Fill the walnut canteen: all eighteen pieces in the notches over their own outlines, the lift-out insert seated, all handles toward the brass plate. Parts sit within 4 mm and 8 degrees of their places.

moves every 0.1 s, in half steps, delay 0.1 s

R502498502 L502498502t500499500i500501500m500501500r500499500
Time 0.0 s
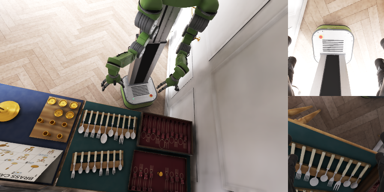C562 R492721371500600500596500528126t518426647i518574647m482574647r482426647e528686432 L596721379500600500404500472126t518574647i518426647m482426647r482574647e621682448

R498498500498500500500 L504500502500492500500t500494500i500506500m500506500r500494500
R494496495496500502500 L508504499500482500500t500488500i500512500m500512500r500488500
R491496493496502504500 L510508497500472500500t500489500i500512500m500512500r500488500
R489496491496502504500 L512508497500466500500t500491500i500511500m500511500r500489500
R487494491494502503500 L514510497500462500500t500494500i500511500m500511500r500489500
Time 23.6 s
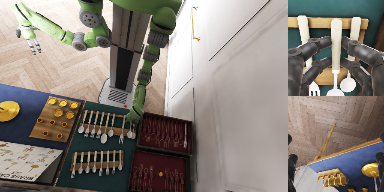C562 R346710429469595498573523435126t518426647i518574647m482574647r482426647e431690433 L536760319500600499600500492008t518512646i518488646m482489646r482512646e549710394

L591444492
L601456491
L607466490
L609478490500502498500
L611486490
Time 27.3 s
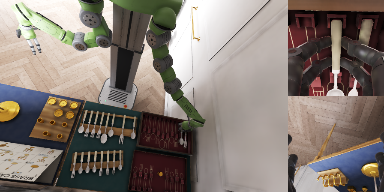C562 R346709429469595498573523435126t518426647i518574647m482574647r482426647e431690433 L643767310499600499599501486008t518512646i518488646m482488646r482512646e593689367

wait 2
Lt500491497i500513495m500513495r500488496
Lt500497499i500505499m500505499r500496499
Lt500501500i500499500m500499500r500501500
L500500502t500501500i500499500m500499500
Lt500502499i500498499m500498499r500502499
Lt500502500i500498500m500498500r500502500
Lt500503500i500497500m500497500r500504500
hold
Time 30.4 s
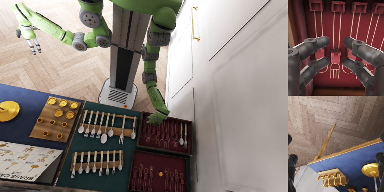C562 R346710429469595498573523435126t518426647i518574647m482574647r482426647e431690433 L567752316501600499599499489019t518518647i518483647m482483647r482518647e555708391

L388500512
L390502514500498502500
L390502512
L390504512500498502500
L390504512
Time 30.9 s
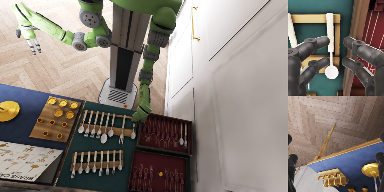C562 R346710429469595498573523435126t518426647i518574647m482574647r482426647e431690433 L541753318501600499599499490019t518518647i518483647m482483647r482518647e549709393

L390506512
L390508512500498502500
L390510512
L390512512
L392514512
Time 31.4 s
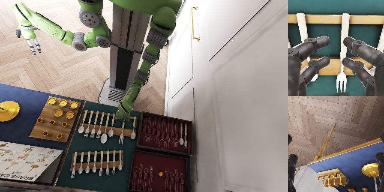C562 R346710429469595498573523435126t518426647i518574647m482574647r482426647e431690433 L509756321501600499600499491019t518518647i518483647m482483647r482518647e540709390

L392516512500498504500
L394520512
L405522511
L417524508
L437522506
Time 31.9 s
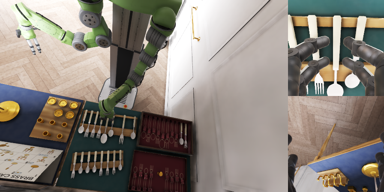C562 R346710429469595498573523435126t518426647i518574647m482574647r482426647e431690433 L482761323501600499600499492019t518518647i518483647m482483647r482518647e529707384

L455518506
L478508504500498502500
L494502501
hold
hold
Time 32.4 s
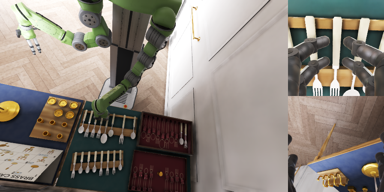C562 R346710429469595498573523435126t518426647i518574647m482574647r482426647e431690433 L476764324500600500600500493019t518518647i518483647m482483647r482518647e526706383

hold
hold
hold
L504498500
hold
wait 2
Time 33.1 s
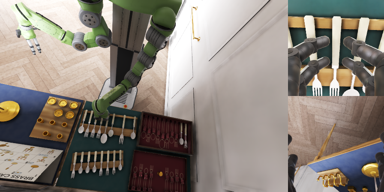C562 R346710429469595498573523435126t518426647i518574647m482574647r482426647e431690433 L476764323500600499600500493019t518518647i518483647m482483647r482518647e526706383

L502514502500502500500
L504528502
L504530502
L502522502
L502512502500500502500
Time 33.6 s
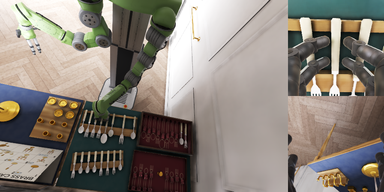C562 R346710429469595498573523435126t518426647i518574647m482574647r482426647e431690433 L477769324500600500600500492019t518518647i518483647m482483647r482518647e526707383

hold
hold
hold
hold
Lt500495500i500506500m500506500r500495500
hold
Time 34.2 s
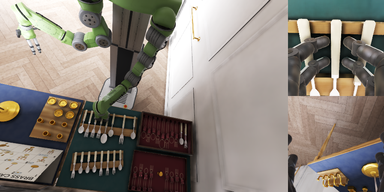C562 R346710429469595498573523435126t518426647i518574647m482574647r482426647e431690433 L476770324499600500600500492017t518517647i518484647m482483647r482517647e526707383

Lt500495500i500506500m500506500r500495500
Li500506500m500506500r500495500
Lt500498499i500504498m500504498r500497499
Lt500493497i500510495m500510495r500491496
Lt500489495i500516492m500516492r500485493
Lt500487494i500517492m500517492r500483492
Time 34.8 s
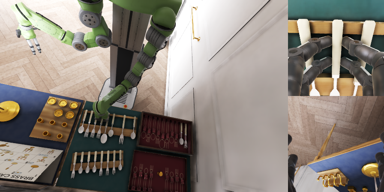C562 R346710429469595498573523435126t518426647i518574647m482574647r482426647e431690433 L477770324500600500600500492009t518514647i518488647m482488647r482513647e526707383

L502492500t500488495
L502482500
L510470501
L526460498
L553456495
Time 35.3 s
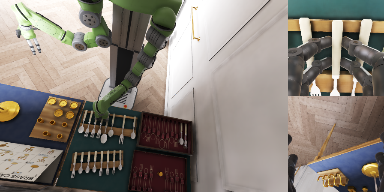C562 R346710429469595498573523435126t518426647i518574647m482574647r482426647e431690433 L478766324499600500600501492008t518513646i518489646m482489646r482513646e527707384

L579460493
L599466493500502500500
L609472492
L613478490
L616482488
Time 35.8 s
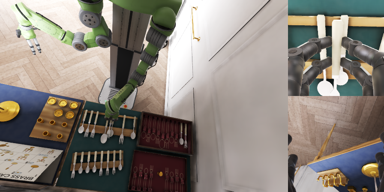C562 R346710429469595498573523435126t518426647i518574647m482574647r482426647e431690433 L500757322498600499600502491008t518513646i518489646m482489646r482513646e539709389

L618484489
L617486491500502496500
L615488490
L617492491502502498500
L618494489
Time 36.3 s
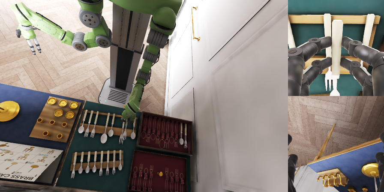C562 R346710429469595498573522435126t518426647i518574647m482574647r482426647e431690433 L530753319499600499600501490008t518513646i518489646m482489646r482513646e547709393

Re500502500 L618494489500502498500e524488500
L617494491
L617496491
L617498491
L618498489500502498500
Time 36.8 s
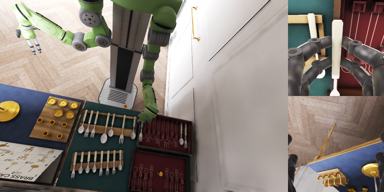C562 R346710429469595498573523435126t518426647i518574647m482574647r482426647e431690433 L557752317499600500599501489008t518513646i518489646m482489646r482513646e553707392

L617500491
L615500490
L615502490
L615504490498502498500
L617506491
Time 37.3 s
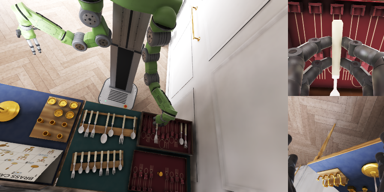C562 R346710429469595498573523435126t518426647i518574647m482574647r482426647e431690433 L589753315499600500599501488008t518513646i518489646m482489646r482513646e564704384

L615508490
L615512490
L613516490
L607518490498502498500
L595524493
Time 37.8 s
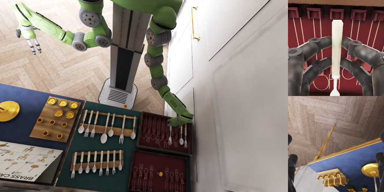C562 R346710429469595498573523435126t518426647i518574647m482574647r482426647e431690433 L619756313499600500599501487008t518513646i518489646m482489646r482513646e578698375

L575528495
L549532496
L524524498
L508512501
hold
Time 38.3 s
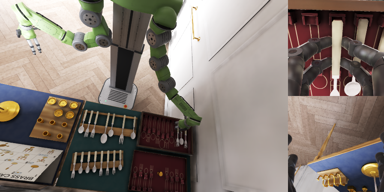C562 R346709429469595498573523435126t518426647i518574647m482574647r482426647e431690433 L633763311499600500599501486008t518513646i518489646m482489646r482513646e586695371

hold
hold
hold
hold
L498498502
hold
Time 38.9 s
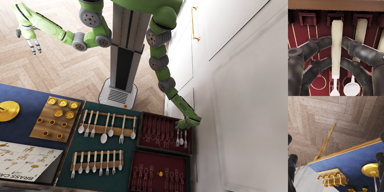C562 R346710429469595498573523435126t518426647i518574647m482574647r482426647e431690433 L633763311500600499599500486008t518513646i518489646m482489646r482513646e585695372

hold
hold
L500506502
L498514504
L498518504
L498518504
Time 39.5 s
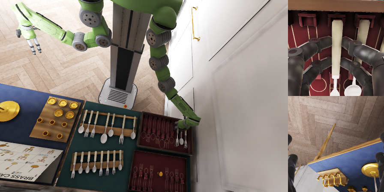C562 R346710429469595498573523435126t518426647i518574647m482574647r482426647e431690433 L633765312500600500599500486008t518513646i518489646m482489646r482513646e585695372

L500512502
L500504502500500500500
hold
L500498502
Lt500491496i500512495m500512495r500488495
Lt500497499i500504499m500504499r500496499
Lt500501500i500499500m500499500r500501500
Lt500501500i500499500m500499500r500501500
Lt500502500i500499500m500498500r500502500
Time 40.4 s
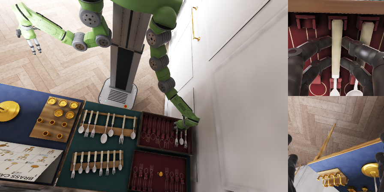C562 R346710429469595498573523435126t518426647i518574647m482574647r482426647e431690433 L633767312500600500599500486012t518515647i518487647m482487647r482514646e585695372

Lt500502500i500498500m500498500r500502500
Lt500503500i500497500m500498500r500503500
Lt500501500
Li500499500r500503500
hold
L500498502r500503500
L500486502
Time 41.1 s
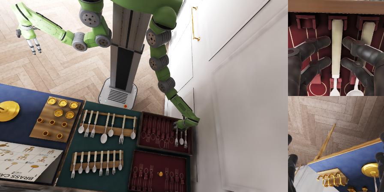C562 R346710429469595498573523435126t518426647i518574647m482574647r482426647e431690433 L633767312500600500599500486017t518517647i518484647m482484647r482516646e585695372

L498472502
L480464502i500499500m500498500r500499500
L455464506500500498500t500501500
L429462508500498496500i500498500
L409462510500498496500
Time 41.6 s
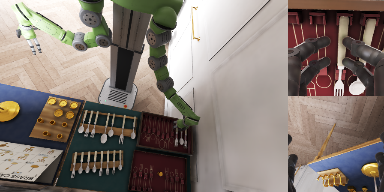C562 R346709429469595498573523435126t518426647i518574647m482574647r482426647e431690433 L627760312501600499599499486018t518517647i518483647m482483647r482518646e579699375

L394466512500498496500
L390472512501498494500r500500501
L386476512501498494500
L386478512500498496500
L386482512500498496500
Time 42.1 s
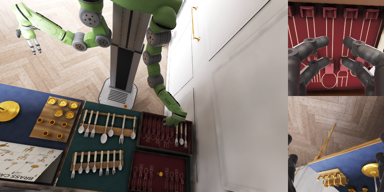C562 R346710429469595499573523435126t518426647i518574647m482574647r482426647e431690433 L603753314507600499599493488019t518518647i518482647m482483647r482518647e566704383

L384486512501498494500
L384490512501498494500
L384492512501498494500
L384498512500498496500
L386506512500500496500
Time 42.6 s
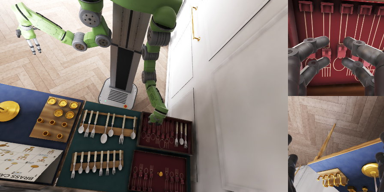C562 R346710429469595499573523435126t518426647i518574647m482574647r482426647e431690433 L573749316513599499599487490019t518518647i518482647m482483647r482517647e554706391

L388516512500500496500
L392526512500498496500
L409540510500498496500
L431552508498498496500
L457554506
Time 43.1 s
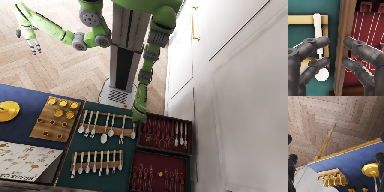C562 R346710429469595498573523435126t518426647i518574647m482574647r482426647e431690433 L545754318519598499598481491019t518518647i518482647m482483647r482517647e547708393

L480544504498500500500
L496526502
L502510502500500500500
hold
hold
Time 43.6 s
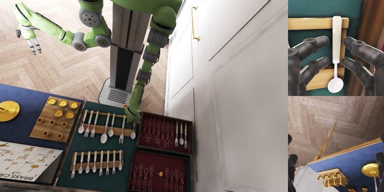C562 R346710429469595498573523435126t518426647i518574647m482574647r482426647e431690433 L539764319520598499598480492019t518518647i518482647m482483647r482517647e546711394

hold
hold
hold
L504500500
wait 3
L506514503
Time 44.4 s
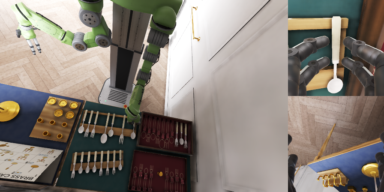C562 R346710429469595498573523435126t518426647i518574647m482574647r482426647e431690433 L539764319520598499598480492019t518518647i518482647m482483647r482517647e546711394

L510528501498500500500
L510530501
L506520501
L502510502
hold
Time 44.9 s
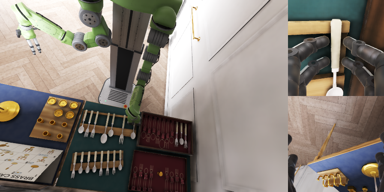C562 R346710429469595498573523435126t518426647i518574647m482574647r482426647e431690433 L540769319521598498598479492019t518518647i518482647m482483647r482517647e546712395

hold
hold
Lt500495500i500506500m500506500r500494500
hold
L502500500t500495500i500506500m500506500r500494500
Lt500499500i500501499m500502499
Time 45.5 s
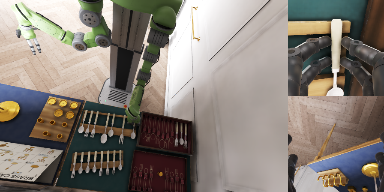C562 R346710429469595498573523435126t518426647i518574647m482574647r482426647e431690433 L540769319520598498598479492012t518514647i518486647m482486648r482514647e546712395

Lt500496498i500507497m500508497r500492497
Lt500491496i500513494m500514494r500486494
Lt500488495i500518492m500518492r500482491
hold
L502494502t500490496
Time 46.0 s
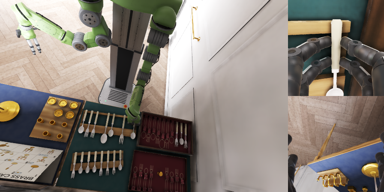C562 R346710429469595498573523435126t518426647i518574647m482574647r482426647e431690433 L540770318520598498598479492008t518512646i518487646m482487647r482512646e546712395

L500484502r500484493
L500466502
L502448500500500502500
L512432501502500504500
L526414498502500504500
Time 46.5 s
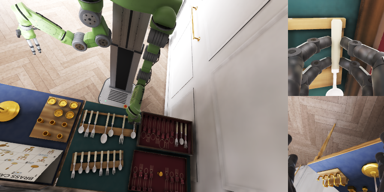C562 R346710429469595498573523435126t518426647i518574647m482574647r482426647e431690433 L541759319519598498598481492008t518512646i518487646m482487647r482511646e547710394

L545406496502500504500
L563408494502500504500
L581420493502502504500
L593434492501502506500
L603450493501500506500
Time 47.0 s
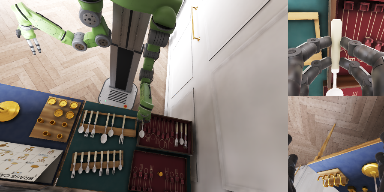C562 R346710429469595498573523435126t518426647i518574647m482574647r482426647e431690433 L557738317514599498599486491008t518512646i518487646m482487647r482511646e551702391

L611464492502500504500
L615480492502502504500
L615494492502502504500
L613506490501502506500
L611518492501502506500
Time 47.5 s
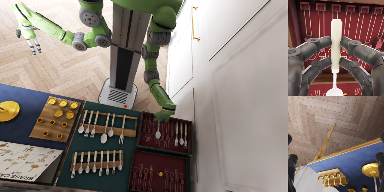C562 R346710429469595498573523435126t518426647i518574647m482574647r482426647e431690433 L586734315508600500599492489008t518512646i518487646m482487647r482511646e560698385

L609532492500502504500
L605546494500502504500
L599558493500500504500
L589568494500500504500
L575574495498500504500
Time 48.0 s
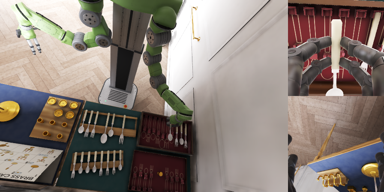C562 R346710429469595498573523435126t518426647i518574647m482574647r482426647e431690433 L613747314502600501599498488008t518512646i518487646m482487647r482511646e573699378

L561574495498502502500
L544566498498502502500
L528554499
L516536499498500502500
hold
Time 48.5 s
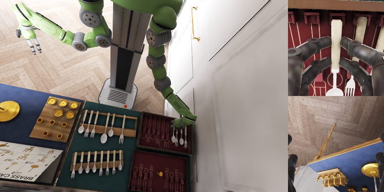C562 R346710429469595498573523435126t518426647i518574647m482574647r482426647e431690433 L624762313499600501599501487008t518512646i518487646m482487647r482511646e579699375

hold
L498498502498500498500
Li500516493m500518491
hold
hold
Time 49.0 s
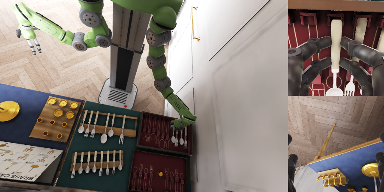C562 R346710429469595498573523435126t518426647i518574647m482574647r482426647e431690433 L624763313500600500599500487008t518512646i518487646m482488646r482512646e579699375

hold
L498500500
hold
L498498502
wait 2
L500504502498500500500
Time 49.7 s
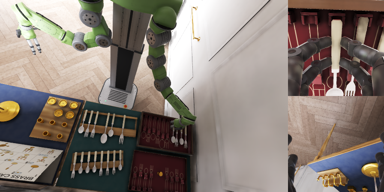C562 R346710429469595498573523435126t518426647i518574647m482574647r482426647e431690433 L623763313500600500599500487008t518512646i518487646m482488646r482512646e579699375

L500512502
L500518504498500500500
L500518502
L500514504
L500504502
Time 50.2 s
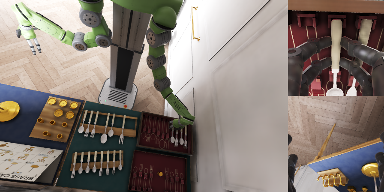C562 R346710429469595498573523435126t518426647i518574647m482574647r482426647e431690433 L623767313500600499599500487008t518512646i518487646m482488646r482512646e578700376

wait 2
Lt500495498i500508497m500509497r500492497
Lt500500501i500501500m500501500r500499500
Lt500501500i500499500m500499500r500501500
Lt500501500i500498500m500499500r500501500
Lt500502499i500498499m500498499r500502499
Lt500503499i500498499m500498499r500502499
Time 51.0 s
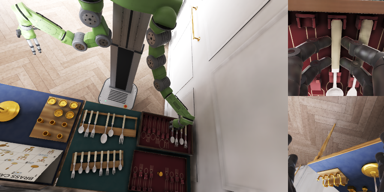C562 R346710429469595498573523435126t518426647i518574647m482574647r482426647e431690433 L623767313500600499599500487013t518514646i518485646m482485647r482514647e578700376

Li500498500m500498500r500503500
Lm500498500r500503500
L500492502t500501500m500498500
L500478502t500501501i500499500
L490468501m500499500
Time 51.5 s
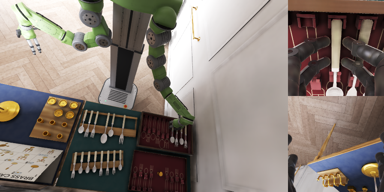C562 R346710429469595498573523435126t518426647i518574647m482574647r482426647e431690433 L623766313500600499599500487017t518517646i518483646m482483646r482517646e578700376

L472464503i500499500
L447466507
L423468509
L407472510
L399474511
